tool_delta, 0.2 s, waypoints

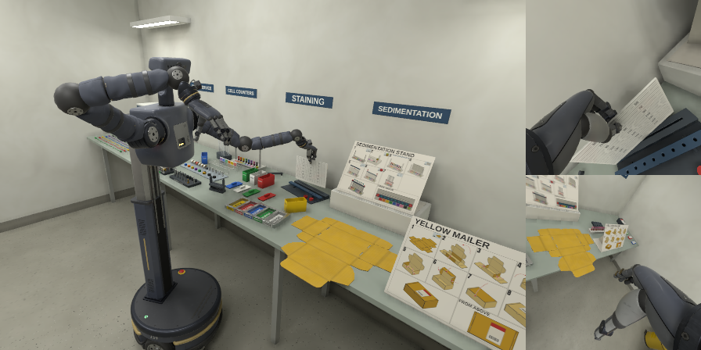R -168 245 967, 0 100 0, 97 0 -26, 96, tips 15 -12 123, 21 106 124, 4 106 125, -13 107 122, -28 104 102. L 322 574 1753, 10 99 6, -83 12 -54, 0, tips 16 -39 124, 20 -54 126, 4 -52 124, -12 -49 122, -27 -50 109. Base. Camera 777, 1 36 93, 100 -2 0

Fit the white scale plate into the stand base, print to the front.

R500499500500500500500t500500500 L460497470500499499500t501481492i500513495m500503499r500502499l499500500 B500500500
